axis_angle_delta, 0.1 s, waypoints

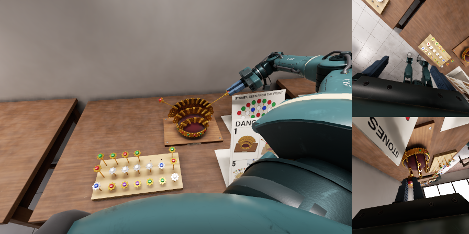R 408 -587 227, 38 65 -66, -86 51 1, 14. L 450 201 484, 0 0 -100, 0 -100 0, 110. Base. Head -36 46. Camera 95 -47 638, 57 -41 -72, -58 -81 0

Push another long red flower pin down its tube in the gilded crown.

right position: 0.3 0.6 -1.1; rotation: 0.81 -0.58 -0.01 1.7; gripper: 0.0
left position: 0.0 0.0 0.0
base: 0.0 0.0 0.0
head: 0.1 -0.1
